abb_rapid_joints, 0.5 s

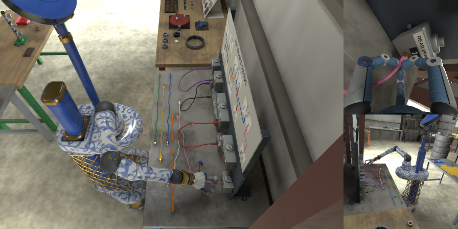R joints 78 79 58 92 -28 -4 11, 662 -302 73, 87 6 -48, 30 -85 44, 13, tips 0 -15 132, 8 5 127, -17 9 132. Torso joints 572. Base. Camera 475 -745 1305, -4 59 -81, 100 3 -3
MoveAbsJ [77.8,79.0,58.2,91.9,-27.9,-4.1,11.3], vmax, fine, tool0;
g_MoveTo 13.2;
Set_thumb [0.0,-14.5,131.8];
Set_index [8.3,4.7,126.7];
Set_middle [-17.3,9.4,131.5];
Set_torso [572.5];
Set_base [0.0,0.0,0.0];

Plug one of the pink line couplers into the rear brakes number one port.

MoveAbsJ [78.5,79.5,58.1,93.0,-28.1,-5.6,11.1], vmax, fine, tool0;
g_MoveTo 14.4;
Set_thumb [0.0,-12.0,133.0];
Set_index [12.4,6.8,132.6];
Set_middle [-15.4,8.8,132.7];
Set_base [0.0,-0.1,0.0];
